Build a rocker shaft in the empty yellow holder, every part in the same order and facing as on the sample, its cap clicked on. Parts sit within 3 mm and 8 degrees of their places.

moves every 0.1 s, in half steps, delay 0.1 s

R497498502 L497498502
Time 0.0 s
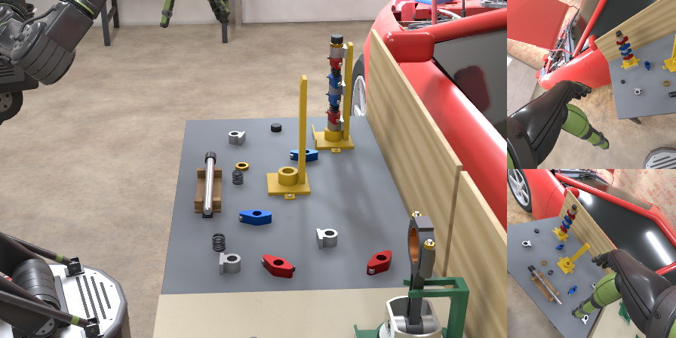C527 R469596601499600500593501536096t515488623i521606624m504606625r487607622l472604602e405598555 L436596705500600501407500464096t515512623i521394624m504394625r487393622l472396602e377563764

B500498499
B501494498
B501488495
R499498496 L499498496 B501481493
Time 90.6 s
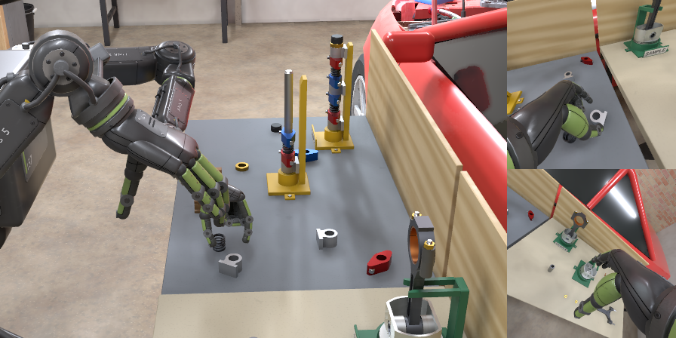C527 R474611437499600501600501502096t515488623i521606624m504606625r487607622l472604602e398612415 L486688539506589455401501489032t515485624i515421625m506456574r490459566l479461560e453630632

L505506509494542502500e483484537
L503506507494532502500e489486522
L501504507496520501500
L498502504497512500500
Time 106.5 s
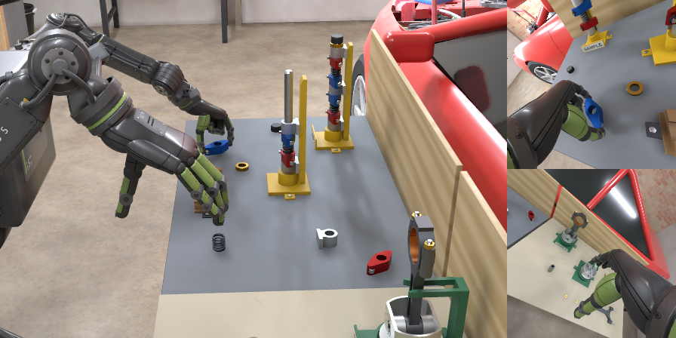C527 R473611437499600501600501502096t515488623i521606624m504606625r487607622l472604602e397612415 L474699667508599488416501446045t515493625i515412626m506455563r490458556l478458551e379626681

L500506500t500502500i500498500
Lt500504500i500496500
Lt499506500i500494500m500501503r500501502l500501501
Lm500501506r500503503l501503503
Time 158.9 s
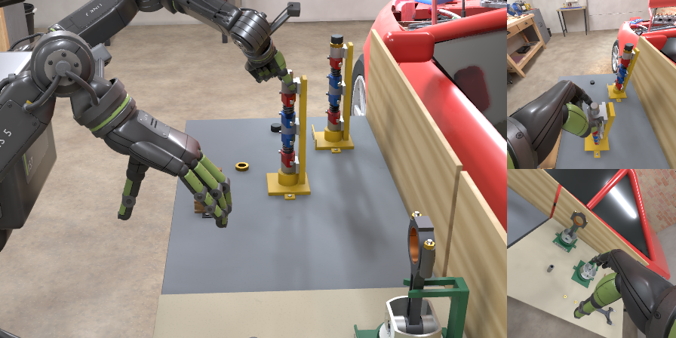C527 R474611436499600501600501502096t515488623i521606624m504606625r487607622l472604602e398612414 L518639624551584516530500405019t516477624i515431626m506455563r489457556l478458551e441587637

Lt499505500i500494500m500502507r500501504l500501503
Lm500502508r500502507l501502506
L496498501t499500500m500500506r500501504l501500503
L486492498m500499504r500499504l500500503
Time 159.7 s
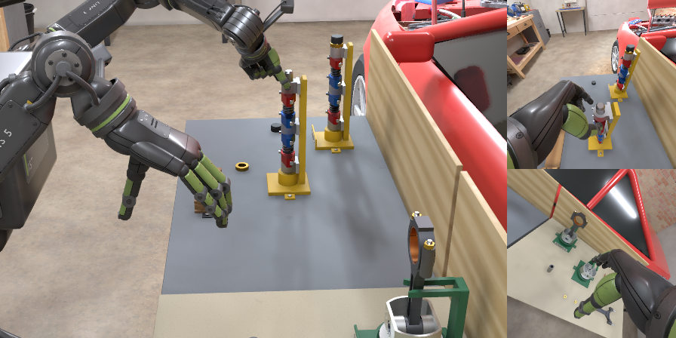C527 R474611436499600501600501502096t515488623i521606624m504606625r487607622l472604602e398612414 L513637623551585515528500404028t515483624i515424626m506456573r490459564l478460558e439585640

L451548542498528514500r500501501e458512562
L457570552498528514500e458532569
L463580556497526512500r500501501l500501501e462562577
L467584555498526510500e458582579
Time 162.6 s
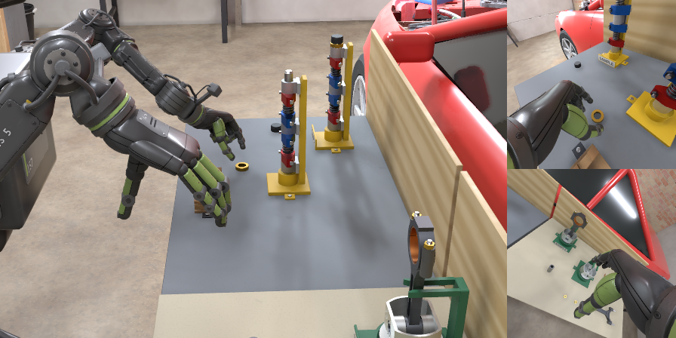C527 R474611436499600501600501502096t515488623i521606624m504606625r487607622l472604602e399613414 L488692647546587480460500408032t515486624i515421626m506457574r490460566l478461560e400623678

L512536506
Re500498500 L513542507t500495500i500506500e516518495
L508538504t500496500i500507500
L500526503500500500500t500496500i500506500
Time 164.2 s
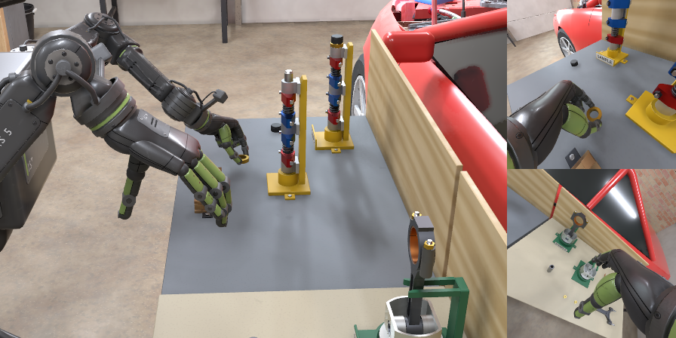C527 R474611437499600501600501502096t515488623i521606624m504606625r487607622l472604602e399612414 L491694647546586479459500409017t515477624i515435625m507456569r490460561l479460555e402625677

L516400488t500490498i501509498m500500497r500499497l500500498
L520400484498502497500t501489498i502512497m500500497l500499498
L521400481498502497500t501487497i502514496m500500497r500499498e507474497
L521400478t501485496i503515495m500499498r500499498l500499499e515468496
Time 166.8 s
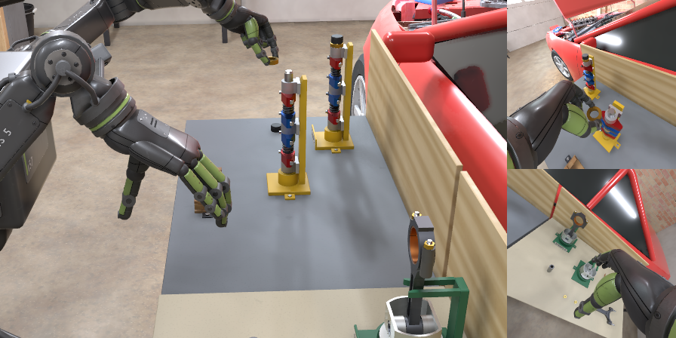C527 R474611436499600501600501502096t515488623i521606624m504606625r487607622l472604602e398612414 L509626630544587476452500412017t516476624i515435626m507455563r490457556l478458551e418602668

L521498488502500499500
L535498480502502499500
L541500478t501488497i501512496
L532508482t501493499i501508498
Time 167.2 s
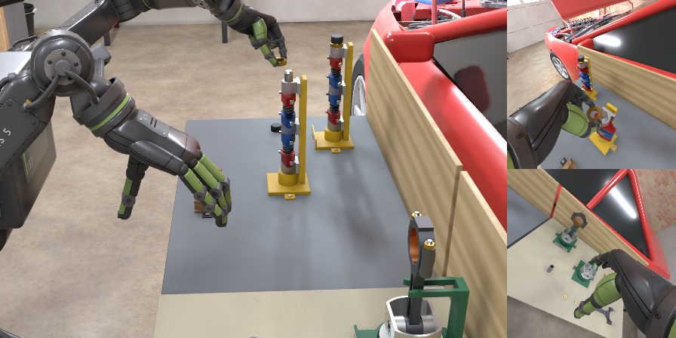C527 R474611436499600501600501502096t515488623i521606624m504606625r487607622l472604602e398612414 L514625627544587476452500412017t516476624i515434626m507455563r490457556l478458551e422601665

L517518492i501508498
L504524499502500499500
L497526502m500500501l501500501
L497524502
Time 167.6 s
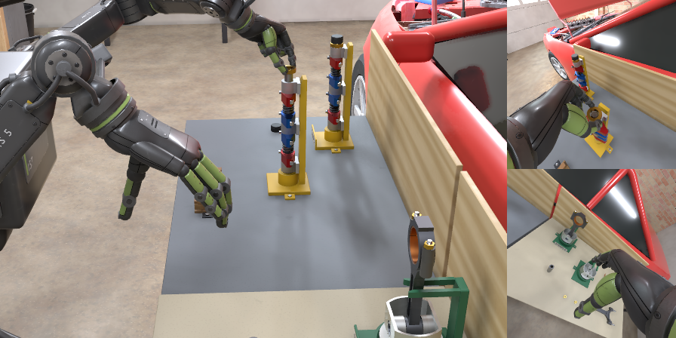C527 R474611436499600501600501502096t515488623i521606624m504606625r487607622l472604602e398612414 L518630625544587477452501412018t516477625i515434625m507455563r490457556l478458551e426602663

L498522501t500494499i501506499
L498514501t500498500i500502500m500500499l500500499
L496506501t500501500i500499500m500500499
Lt500503500i500497500
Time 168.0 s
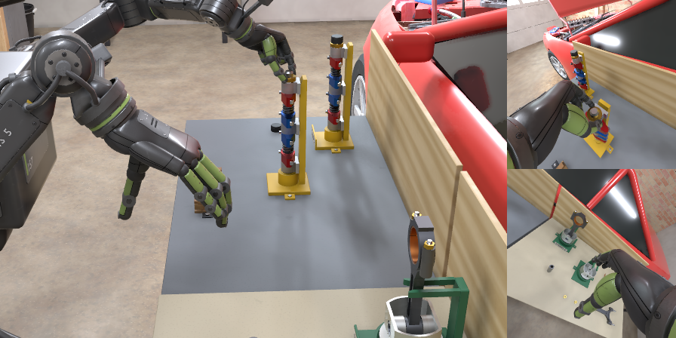C527 R474611436499600501600501502096t515488623i521606624m504606625r487607622l472604602e398612414 L518634625544587477452501412019t516478625i515434626m507455563r490457556l478458551e426604664

Lt500505500i500495500
L498500501t499507500i500490500m500501505r500502503l501502502
Lt499503500i500492500m500501506r500503504l500502505
L498498501m499499507r500501505l500501504
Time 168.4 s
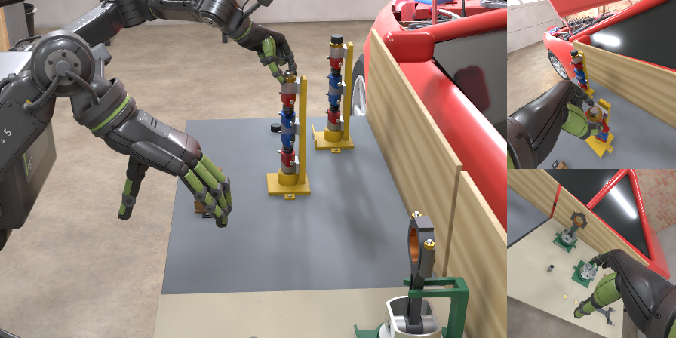C527 R474611436499600501600501502096t515488623i521606624m504606625r487607622l472604602e398612414 L518635625544587477452501412028t516484625i515426626m507456565r490458557l479459552e426604664

Li500499500m499500506r500501503l500501506
L497496502m500500505r500500502
L488488507m500501504r500500502l501501504
L476482514r500500502
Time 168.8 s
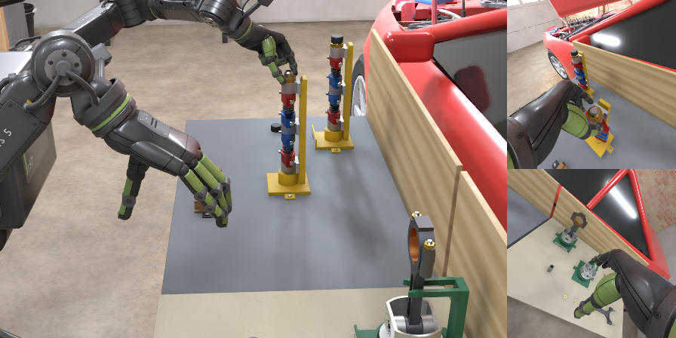C527 R474611436499600501600501502096t515488623i521606624m504606625r487607622l472604602e398612414 L518634625544587477452501412029t515483625i515423626m506456573r490459562l478461558e426604664

L465482533498500501500r500500502e465498523
L461490554498498501500t500501500i500499500r500500502e453504530
L475516574r500500502
L492544586500498503500
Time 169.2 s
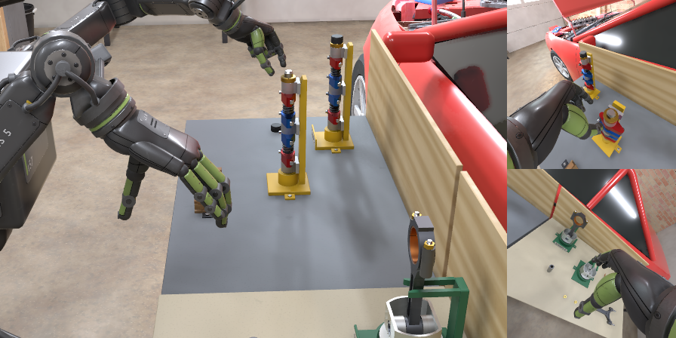C527 R474611436499600501600501502096t515488623i521606624m504606625r487607622l472604602e398612414 L511632633544587477452501412029t515484625i515423626m506457574r490459564l479461559e419604668

L503560590500496503500r500500502
L507564589498494501500
L507566586498492501500
L506566585500490500500
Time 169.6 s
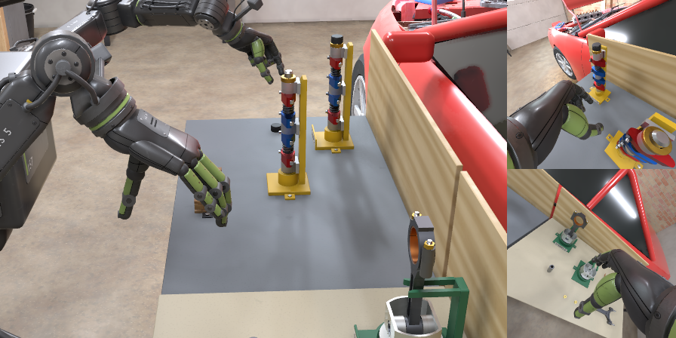C527 R474611437499600501600501502096t515488623i521606624m504606625r487607622l472604602e398612414 L512645652543587477455499411030t515484625i515422626m506457574r491460566l479461559e411612674

L505566583500488500500e488518507
L504566582500486500500e491512505
L502564583502482499500
L499566582502480499500
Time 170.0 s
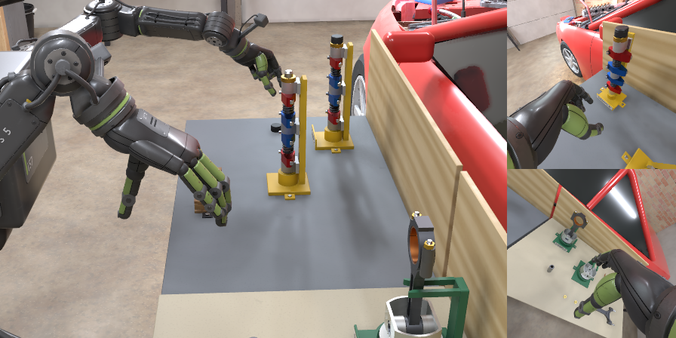C527 R474611437499600501600501502096t515488623i521606624m504606625r487607622l472604602e398612414 L514660670545587481463498407030t515484625i515422626m506457574r491460566l479461559e408616675

L497566582502478499500
L494568582502474499500
L491568579502472499500
L492568576502470499500
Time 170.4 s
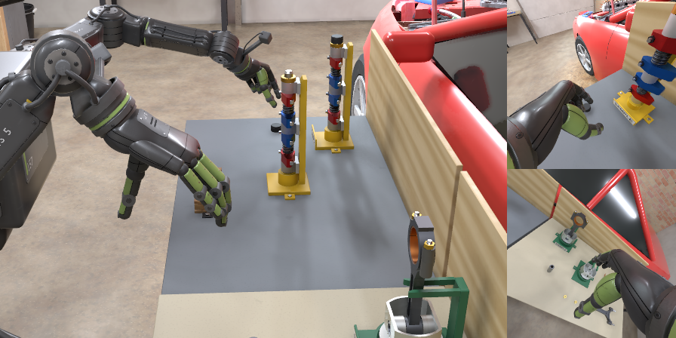C527 R474611437499600501600501502096t515488623i521606624m504606625r487607622l472604602e398612414 L513675688548587490480499402030t515484625i515422626m506457574r491459566l479461559e408620675

L490564567502472499500
L491558553502476499500e525510490
L493544536502482499500
L497528518500488497500
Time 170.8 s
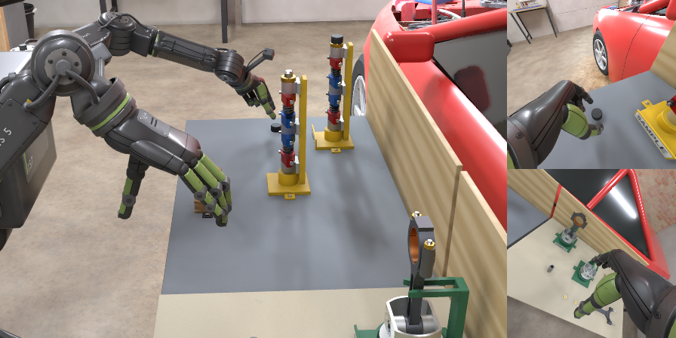C527 R474611437499600501600501502096t515488623i521606624m504606625r487607622l472604602e398612414 L512689702550587499499500400030t515484625i515422626m506457574r491459566l479461559e413624674

L495514507500494500500
L498502501
hold
hold
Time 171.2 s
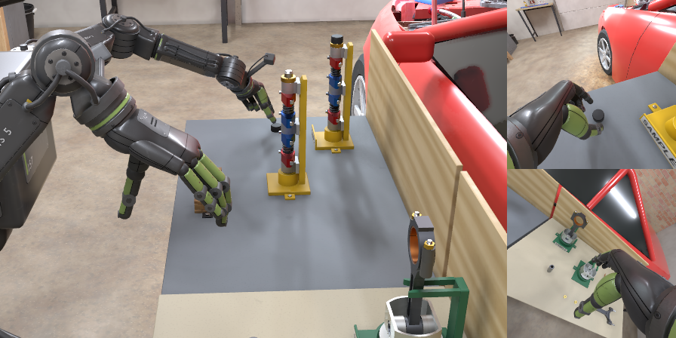C527 R474611437499600501600501502096t515488623i521606624m504606625r487607622l472604602e398612414 L512692704550587501503500400030t515484625i515422626m506457574r491459566l479461559e415625672

hold
hold
hold
L499496498
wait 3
L502508503
L507518505t500494500i500506500
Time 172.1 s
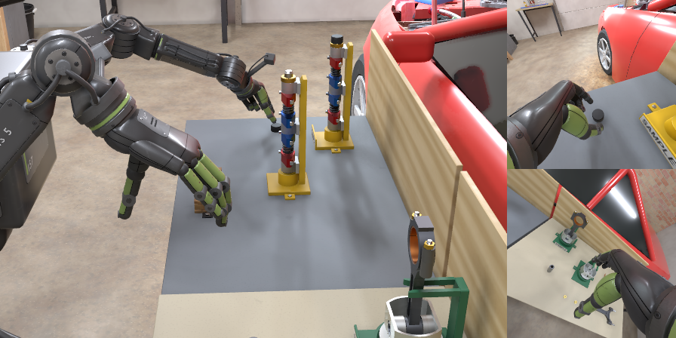C527 R474611437499600501600501502096t515488623i521606624m504606625r487607622l472604602e398612414 L512692704550587501503500400030t515484625i515422626m506457574r491459566l479461559e415625672

L509530505
L511534504t500494500i500507500
L507530505t500495500i500507500
L501522502t500495500i500507500
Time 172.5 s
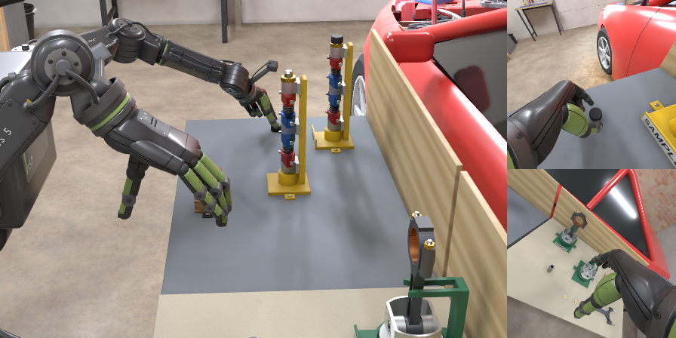C527 R474611437499600501600501502096t515488623i521606624m504606625r487607622l472604602e398612414 L514698705550587501503500400022t515479625i515428626m506457574r491459566l479461559e419628670

L497510500t500495500i500507500
Lt499494499i500507499
Lt500494498i501508498r500500499
Lt501487497i502513496m500500497r500500497l500500498
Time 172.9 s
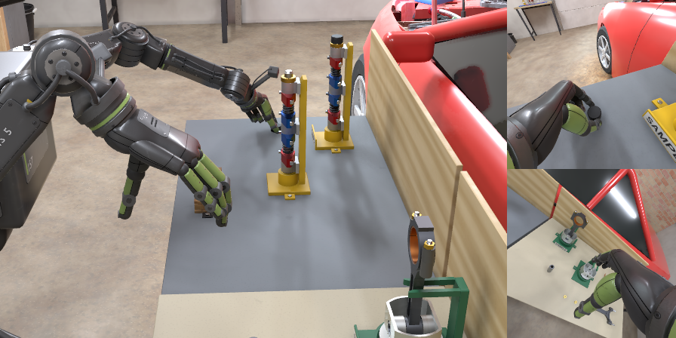C527 R474611437499600501600501502096t515488623i521606624m504606625r487607622l472604602e398612414 L514701705550587501503500400016t515475625i515433626m506457574r491459566l479461559e420630670

Lt502482495i503518494
Lm500500497r499500497l501500497
L500496500t502481495m500500497r499500497
L500484500i502517494m500500497l501499497
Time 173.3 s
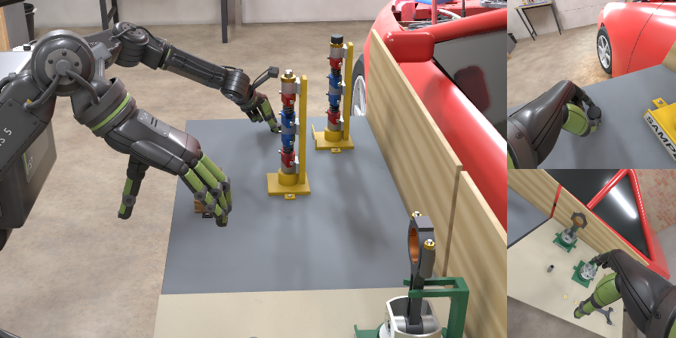C527 R474611437499600501600501502096t515488623i521606624m504606625r487607622l472604602e398612414 L514701705550587501503500400013t515474624i516435626m506456571r490460563l479461557e420630670

L499466496500502500500m500500497r500500497
L498442481498508501500
L497424464496514501500m500500497r500499497l500500498
L495416445496516501500e465466520
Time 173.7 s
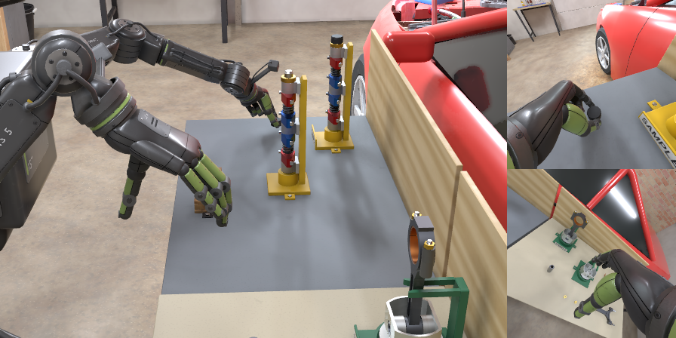C527 R474611437499600501600501502096t515488623i521606624m504606625r487607622l472604602e398612414 L514694703549587500501499400013t515474624i515436625m506456568r490460560l479460554e418627671

L493416434497518502500e467468513
L494420425495518504500m500500497r500499498l500499498e475472510
L490426423495516504500e476480509
L490424421496516501500e484478505
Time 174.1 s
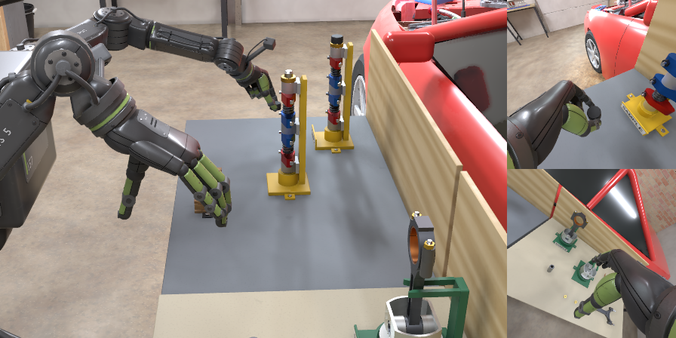C527 R474611437499600501600501502096t515488623i521606624m504606625r487607622l472604602e398612414 L513677690547588491488496401013t515474624i515436625m506456565r490459558l479460553e411620674

L488424420497516500500i503517495m500499499r500499499l500499499
L488426420497514500500
L488428420497514500500
L488426420500514500500
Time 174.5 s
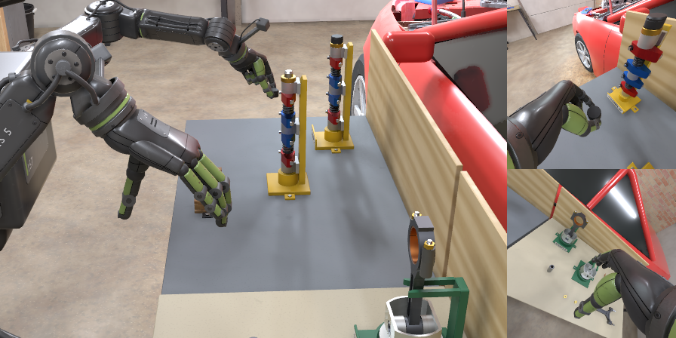C527 R474611437499600501600501502096t515488623i521606624m504606625r487607622l472604602e399612414 L511661672546587484477495403014t515474624i516435626m506456563r490458556l478459551e408616675

L486426419500514500500
L486426419500514497500
L489428419500514497500
L490426421502514499500e520468487
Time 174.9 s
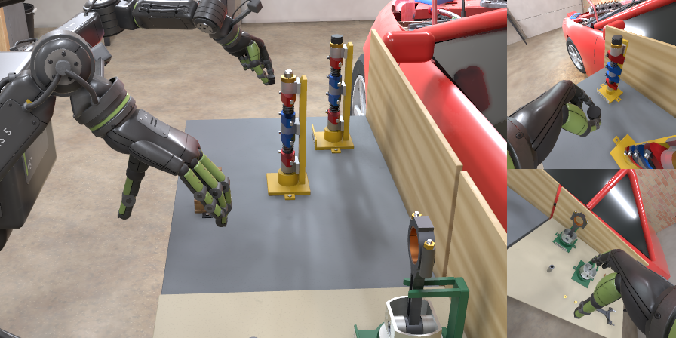C527 R474611436499600501600501502096t515488623i521606624m504606625r487607622l472604602e399612414 L508645654545587480467495406014t515474624i516435626m506455563r490457556l478458551e409613675

L492426419503514498500e520460484
L497432423505514496500
L505440429503514498500
L511458450502512499500
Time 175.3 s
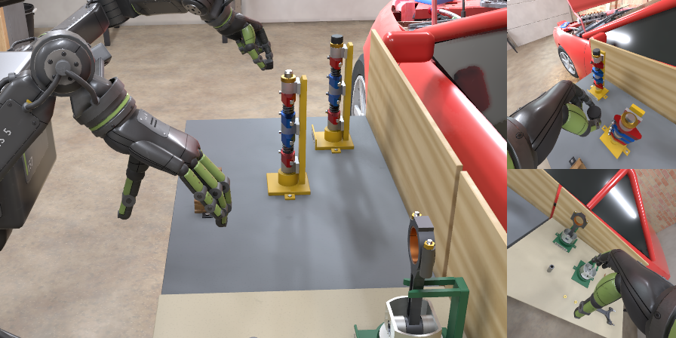C527 R474611436499600501600501502096t515488623i521606624m504606625r487607622l472604602e398612414 L506630637545587478458499409014t515474624i516435626m506455563r490457556l478458551e414605671

L515476470
L508490488499504498500
Lt503482495
hold
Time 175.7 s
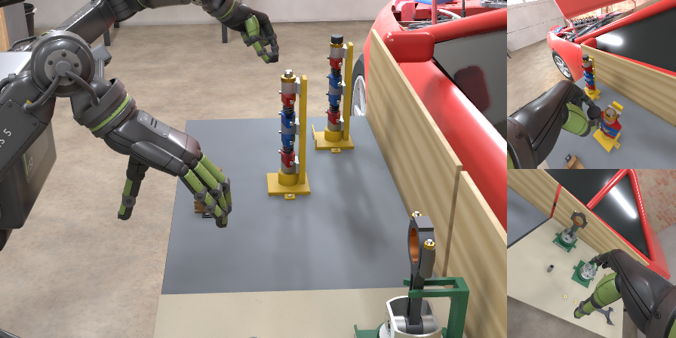C527 R474611436499600501600501502096t515488623i521606624m504606625r487607622l472604602e398612414 L509624629544587476453500412014t515474624i516435626m506455563r490457556l478458551e418602667

hold
hold
hold
hold
L500500503
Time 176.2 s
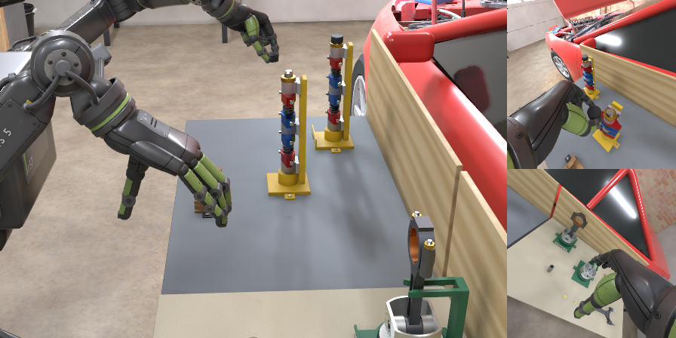C527 R474611436499600501600501502096t515488623i521606624m504606625r487607622l472604602e398612414 L509624629544586476452499412014t516473624i516435626m506455563r490457556l478458551e418602668

hold
hold
L497498502
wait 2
L509498495t503472490i504528489m500500501l500500501
L521500488503500500500t505461482i507539480
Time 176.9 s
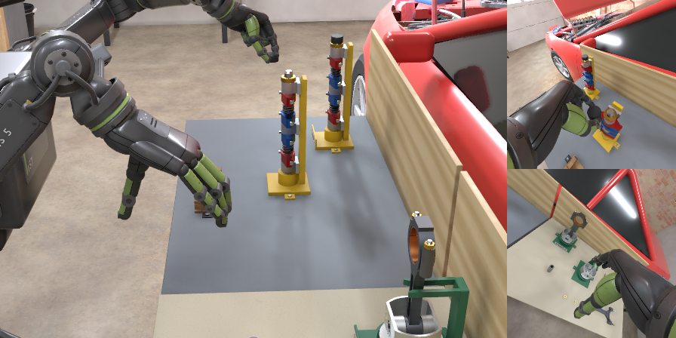C527 R474611436499600501600501502096t515488623i521606624m504606625r487607622l472604602e398612414 L509624629544586476452499412014t516473624i516435626m506455563r490457556l478458551e418602668

L535504483t505460482i506540479
L541506478t507461482i503540478l501500500
L530510483502500499500m500500499
L515516493i508539479
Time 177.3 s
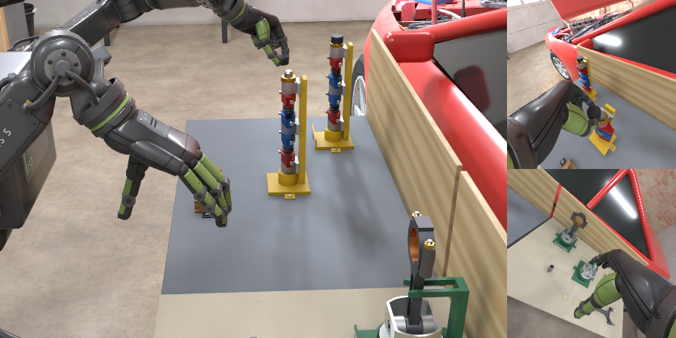C527 R474611436499600501600501502096t515488623i521606624m504606625r487607622l472604602e398612414 L516625626543587477452500412012t515472624i515435625m506455564r490457556l478458552e424601663

L503518500
L498516501
L497514502e498498501
L498512501
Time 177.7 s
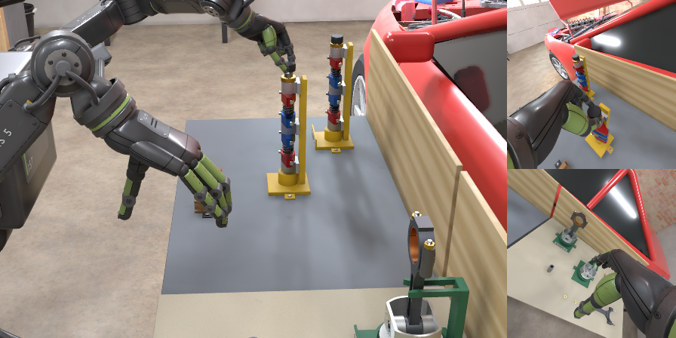C527 R474611436499600501600501502096t515488623i521606624m504606625r487607622l472604602e398612414 L518629625544587477452501412012t517472624i515435625m506455563r490457556l478458551e426602663

hold
hold
L497498502
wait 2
Lt502461482
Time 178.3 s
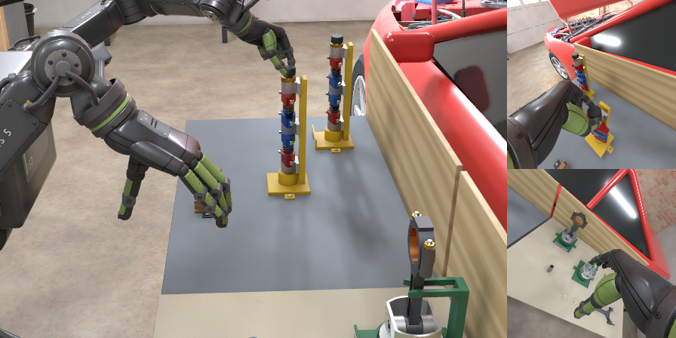C527 R474611436499600501600501502096t515488623i521606624m504606625r487607622l472604602e398612414 L518631625544587477452501412012t518472624i515435625m506455563r490457556l478458551e426602663

L498500501
L498506501
L497508502
L497512502
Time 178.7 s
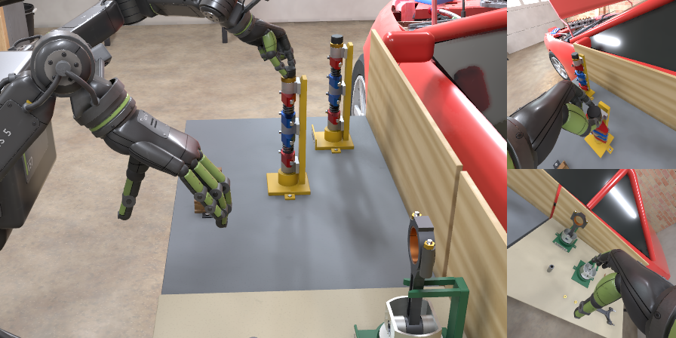C527 R474611436499600501600501502096t515488623i521606624m504606625r487607622l472604602e398612414 L518631624544587477452502412012t516472624i515435625m506455563r490457556l478458551e426602663

L498516501
L500518503
L500522503
L500528503
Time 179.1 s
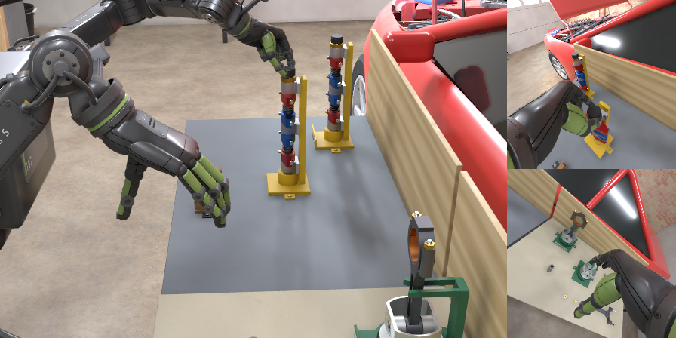C527 R474611436500600501600500502096t515488623i521606624m504606625r487607622l472604602e398612414 L518632624545586477452502412012t516472624i515436625m506455563r490457556l478458551e426602663

L500528503
hold
hold
hold
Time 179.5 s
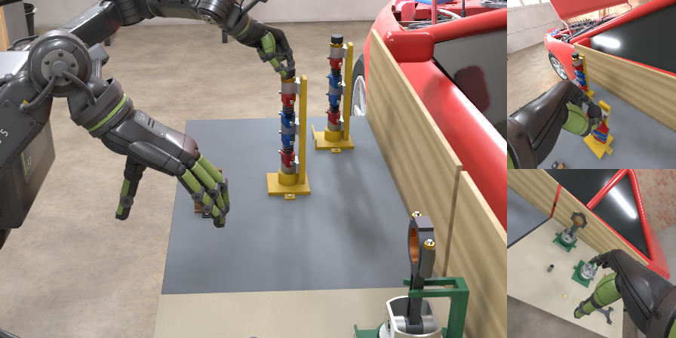C527 R474611436500600501600500502096t515488623i521606624m504606625r487607622l472604602e398612414 L518632624546586477452502412012t518472624i515436625m506455563r490457556l478458551e425603663

L501530502
L500532503
L500532503
hold
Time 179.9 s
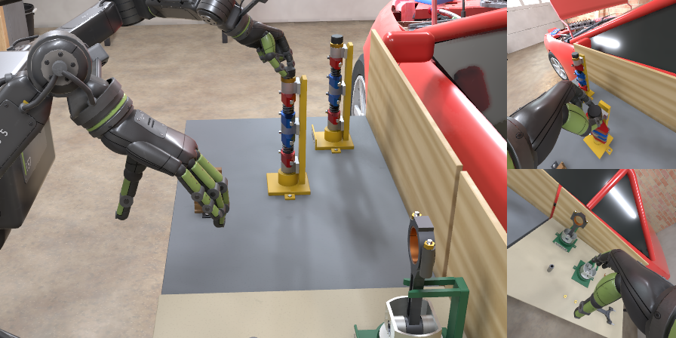C527 R474611436500600501600500502096t515488623i521606624m504606625r487607622l472604602e398612414 L518632625546586477452502412012t519472624i515436625m506455563r490457556l478458551e425603664

hold
L501522502
L501514502
L503506500
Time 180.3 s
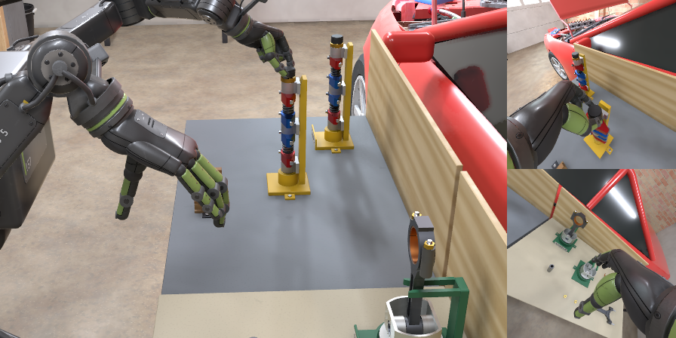C527 R474611436500600501600500502096t515488623i521606624m504606625r487607622l472604602e398612414 L518632625546586477452502412012t520472624i515436625m506455563r490457556l478458551e425603664

L501500502t500469488i506531487
L501500502t500489497i502511497
Lt501501500i500499500
L498502501t501503500i500497500
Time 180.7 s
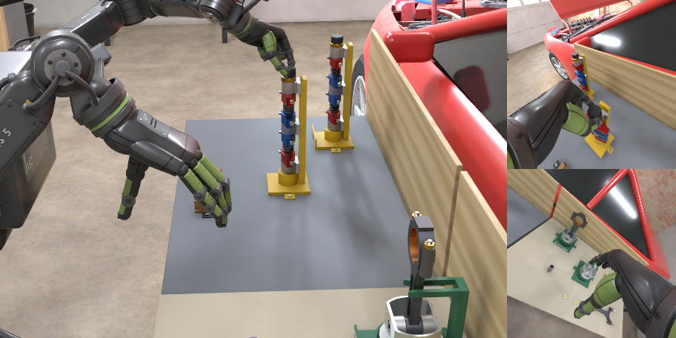C527 R474611436499600501600501502096t515488623i521606624m504606625r487607622l472604602e398612414 L518632625544587477452502412013t519473624i515435625m506455563r490457556l478458551e426603663

Lt501504500i500495500
Lt498506500i500492500m500501505r500501502l500501501
Lt496505500i500494500m500502507r500502506l501502505
Lt496502500i500497500m500501509r500500505
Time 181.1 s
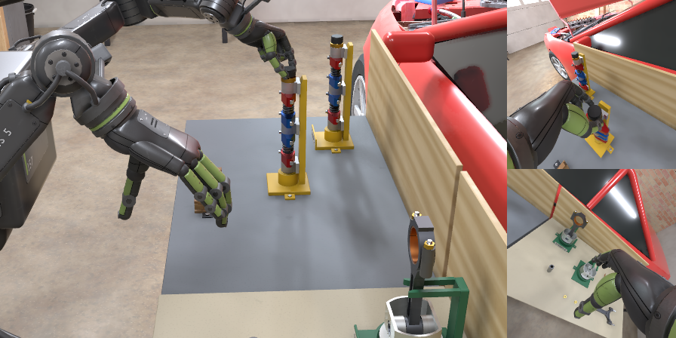C527 R474611436499600501600501502096t515488623i521606624m504606625r487607622l472604602e398612414 L518632625544587477452501412022t519479624i515428625m506456565r490458557l478459552e426603663

L497496500m500500506r500501503l500501503
L497486500i500501500m500499504r500500502l500500502
L498476501r500500502
L497474502m500500502r500500502l500500502
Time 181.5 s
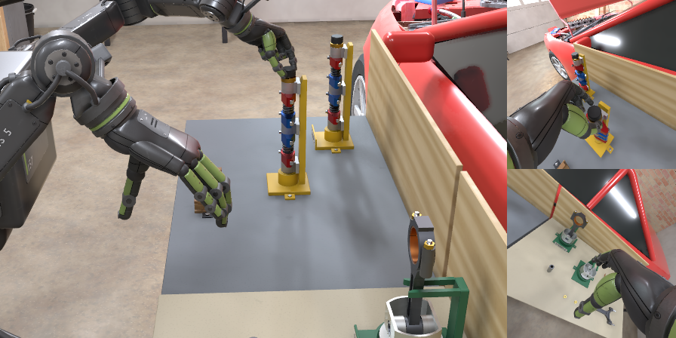C527 R474611436499600501600501502096t515488623i521606624m504606625r487607622l472604602e398612414 L518630624544587477452501412023t515480624i515427625m506457573r490459562l479460557e426602663

L497476502r500500502l500500502
L498484501r500500502
Lr500500502
Lr500501501l500500501
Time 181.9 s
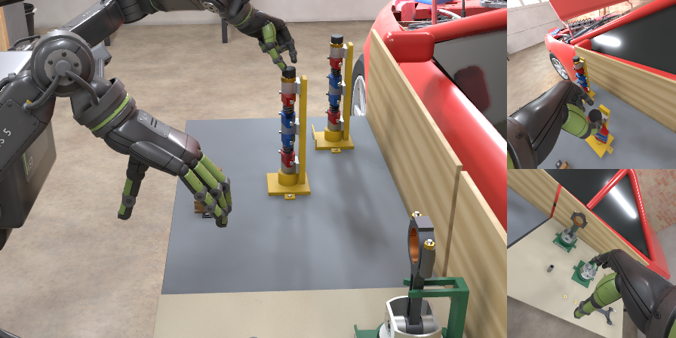C527 R474611436499600501600501502096t515488623i521606624m504606625r487607622l472604602e398612414 L518627625544587477452501412023t515480624i515427625m506457574r490459565l478460559e426601662

Lt500495500i500505500r500501501
hold
Li500505500
Lt500496500i500505500
Lt499496500i500505500
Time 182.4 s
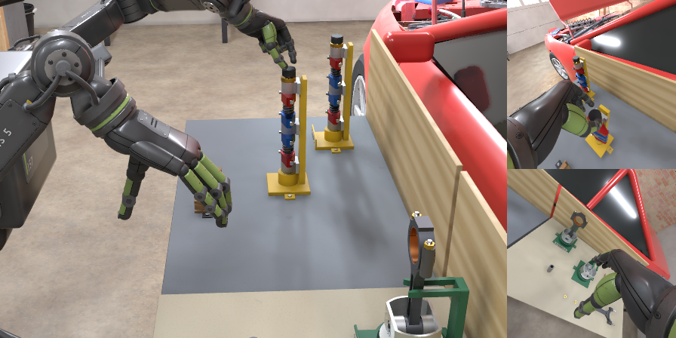C527 R474611436499600501600501502096t515488623i521606624m504606625r487607622l472604602e398612414 L518627625544587477452501412016t516475624i515432626m506457574r490460566l478461559e426601662

Li500505500
Lt499496500i500506500
Lt500496500i500506500
Lt500496500i500506500
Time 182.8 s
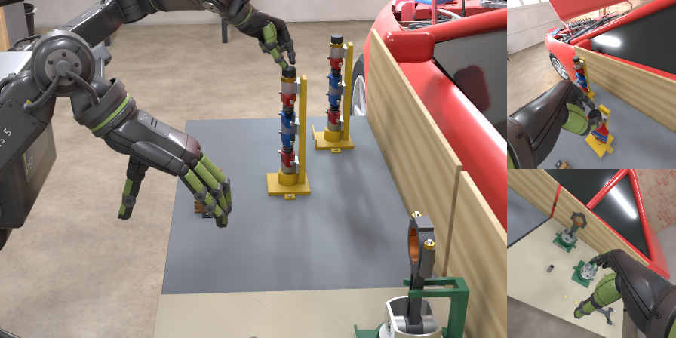C527 R474611436499600501600501502096t515488623i521606624m504606625r487607622l472604602e398612414 L518627624544587477452501412009t515471624i515437626m506457574r490460566l478461559e426601662

Lt500496500i501506500
Lt500496500i501506500
Lt500496500i501506500
Lt500495500i500505499
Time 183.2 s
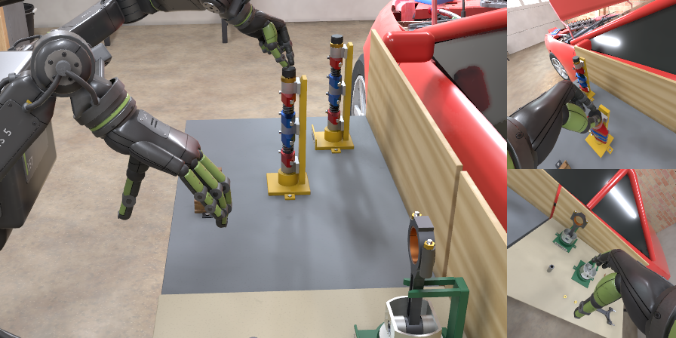C527 R474611436499600501600501502096t515488623i521606624m504606625r487607622l472604602e398612414 L518627624544587477452501412001t515466624i516445626m506457574r490460566l478461559e426601662

Lt501496499i501505498
Lt501494497i501507497m500500498r500500499l501500499
Lt500492498i501507498r500500498l501500498
Lt500496499i500503499m500500497r500500497l501500497
